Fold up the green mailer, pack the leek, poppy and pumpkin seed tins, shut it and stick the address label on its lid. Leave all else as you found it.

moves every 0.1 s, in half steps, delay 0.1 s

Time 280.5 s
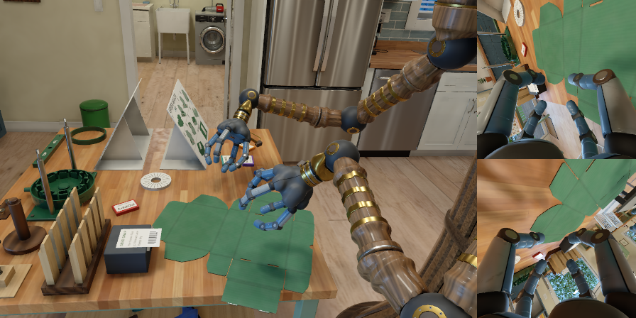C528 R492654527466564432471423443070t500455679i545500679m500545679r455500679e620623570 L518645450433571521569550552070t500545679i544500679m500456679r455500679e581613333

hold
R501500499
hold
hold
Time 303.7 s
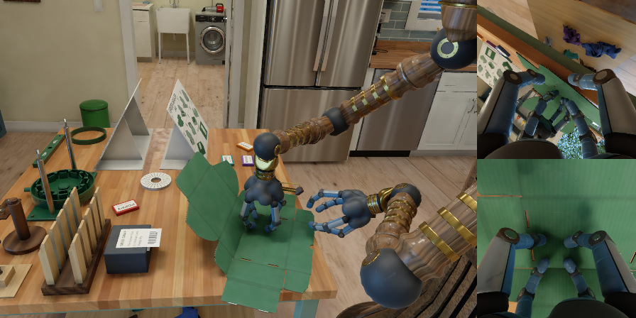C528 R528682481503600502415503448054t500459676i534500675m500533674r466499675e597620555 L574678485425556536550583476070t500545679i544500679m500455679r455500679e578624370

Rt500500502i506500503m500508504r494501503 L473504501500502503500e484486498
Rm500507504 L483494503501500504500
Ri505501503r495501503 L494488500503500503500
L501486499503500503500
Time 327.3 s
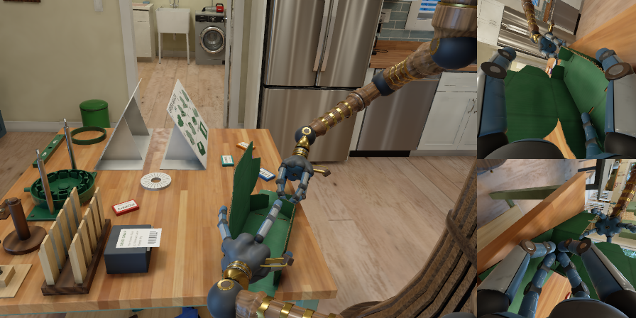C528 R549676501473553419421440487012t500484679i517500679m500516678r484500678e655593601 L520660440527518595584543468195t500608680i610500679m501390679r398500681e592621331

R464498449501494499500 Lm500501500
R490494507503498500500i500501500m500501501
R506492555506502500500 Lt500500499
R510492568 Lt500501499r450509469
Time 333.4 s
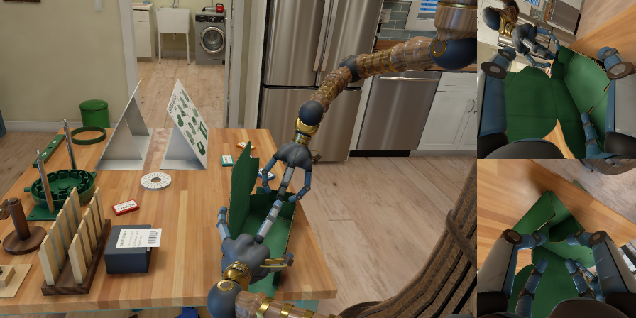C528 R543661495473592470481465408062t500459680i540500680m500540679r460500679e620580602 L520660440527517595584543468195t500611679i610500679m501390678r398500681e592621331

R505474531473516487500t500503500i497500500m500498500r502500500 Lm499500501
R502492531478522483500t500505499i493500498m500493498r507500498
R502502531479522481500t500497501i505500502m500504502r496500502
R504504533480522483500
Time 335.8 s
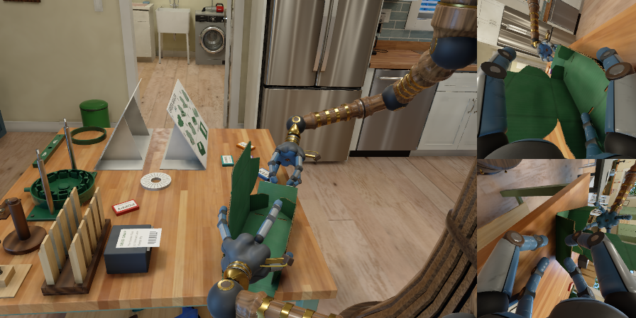C528 R550675529476552418422439484053t500463679i537500679m500536679r464500679e665605593 L520660440527518595584543468195t500610679i610500679m500390679r398500681e592621331

R492510472523500492500 Lt500500499
R491510459521500493500 Lt500500499m499501500
R489508452513500496500 Lt500501500
R488504453503500500500 Lt500500501m499500500
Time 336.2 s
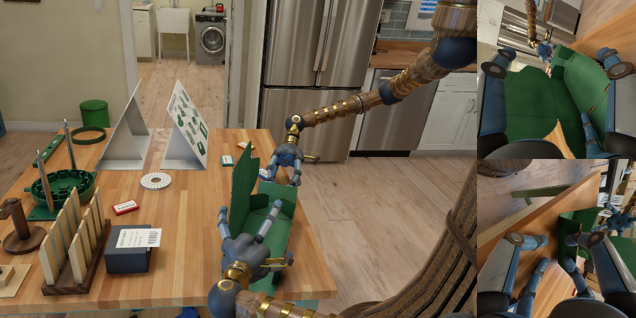C528 R548678523479563425420445477053t500463679i537500679m500536679r464500679e659601596 L520660440527518595584543468195t500610678i610500679m500391679r398500681e592621331

R488504453496500501500e483516488 Lt500499501
R489504457491500503500r499500500e489520486 Lt500498501
R491504464
R495506474509500497500r498500501
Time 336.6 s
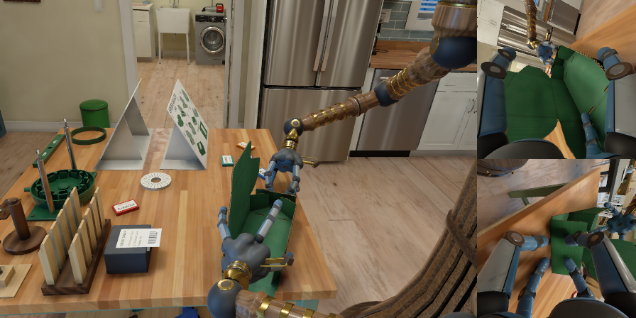C528 R546678515478561424420444478052t500464678i536499679m500536678r465500678e657603595 L520660440527518595584543468195t500610679i610500679m499390679r398500681e592621331

R496506482521500493500t500498501i501501501m501501501r497499501 Lm501500499
R497504483530500491500
R497504483533500491500t500496502i502502501m502502501
R497504483531500492500r497498501
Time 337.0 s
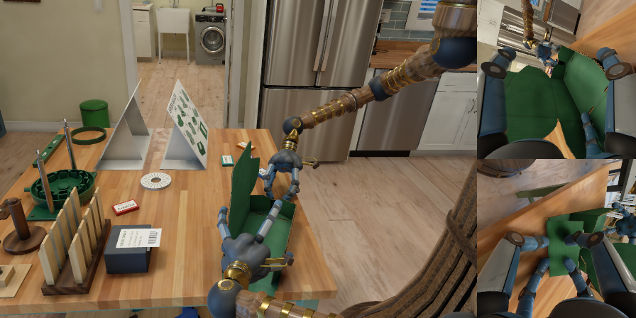C528 R545678512482574435417453470050t500466678i536500679m500536678r464501678e645593601 L520660440527518595584543468195t500610679i610500679m500390678r398500681e592621331

R496500484528500492500t500495502m501503501e429452516 Lt500500499
R497488486r497499501
R497474489497500500500t500495502i502501501r498500501 Lm500500501
R499468490483500505500i501500500
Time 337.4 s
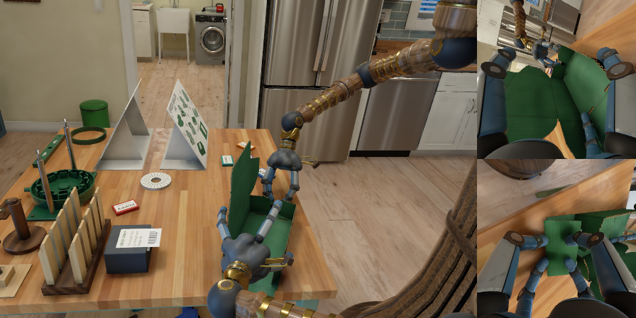C528 R545678510485584447415462463055t500462679i537501679m500536679r462498679e636586603 L520660440527518595584543468195t500610678i610500679m500390678r398500681e592621331

R500470492472500508500t500499500r501503500 Lt500499501
R500478494466500511500t500501500
R497484494466500511500t500502499i500499500r503505499 Lt500498501m500502500
R495486483467500509500t500503499r504506499 Lt500497501
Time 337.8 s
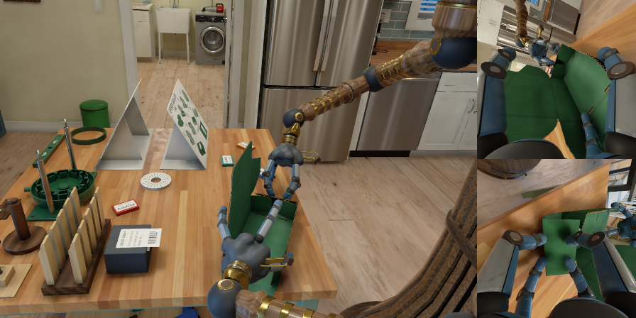C528 R545671509481573434418452470058t500459680i537501679m501537679r460496680e646591602 L520660440527518595584543468195t500611678i610500679m500389679r398500681e592621331

R492488472472500508500t500504499m499501501r504507499 Lt500496502
R489494457i499500500r504508499e497530480
R487498449499500501500m499500500r504506499e469504497 Lt500495502
R487496452511500497500t500502500e450480509 Lt500496502
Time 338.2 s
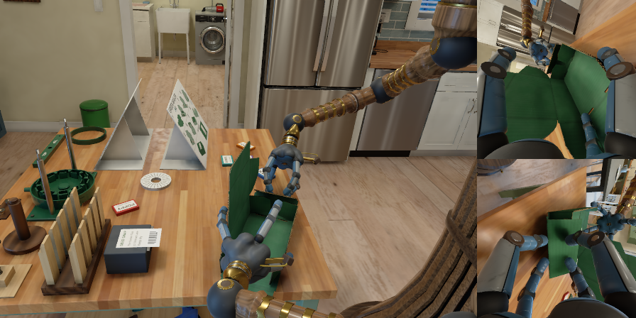C528 R543668505478559423420443479056t500463679i537500679m501539680r462501679e651600597 L520660439527518595584543468195t500611679i610500679m500391679r397499681e592620331

R489494457517500495500t500500499m499499500
R489492457517500495500m499498500r503502500 Lt500497501m501499500
R491492459514500497500t500499500m500498499r502501500 Lm501499501
R493494473510498499500r502500500 Lt500498500
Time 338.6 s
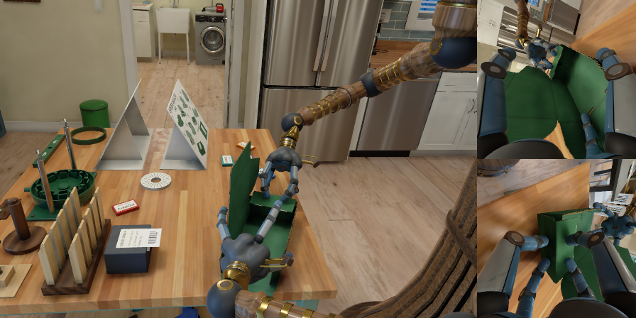C528 R540668495480568430418449474055t500464678i537500679m500538680r464503678e639594599 L520660439527518595584544468195t500609680i610500679m500391679r397499681e592620331

Lt500499500
R500500494r503501499 Lr451511469
R500502494497500500500 Lm500502500
hold
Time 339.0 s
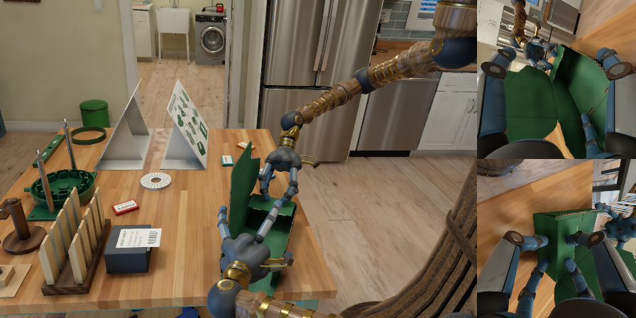C528 R539667493481572433418451471054t500463679i537500679m500537679r463501679e634592600 L520660439527518595584544468195t500609679i610500679m501389679r397499681e592621331

R501502496500498500500
R500504492511500497500
R499504484524500496500i500499499
R497504483531500495500r503501500e425462500 Lr451512470
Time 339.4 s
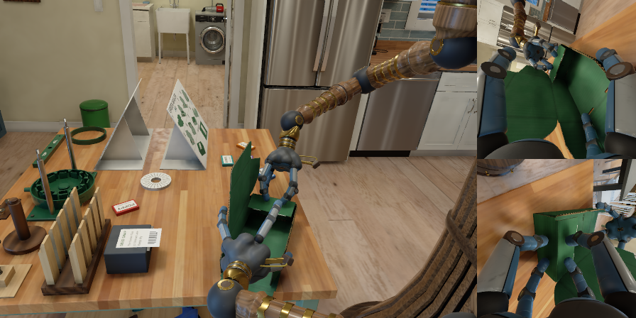C528 R539667492480574435417452470054t500463679i537501679m500537679r463501679e632591600 L520660440526518595584544468195t500609679i610500679m500391679r397499680e592621331

R496506482531502495500e420468492 Lm499500500
R495510483531502492500
R493510487531500492500
R490512490530498491500i499498500
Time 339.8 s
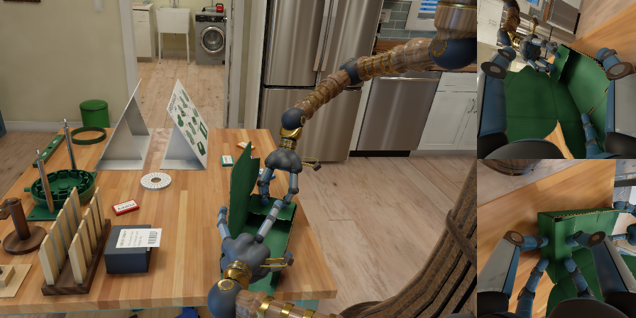C528 R539669490484589457415466461054t500463679i537500678m500537679r463498679e612582598 L520660439526518595584544468195t500609679i610500679m499391679r397500681e592621331

R492514491531500489500 Lm501500500
R490514493530500488500i499499501r502504500
R489514494530500485500 Lr451512469
R490516496530500485500r501504500
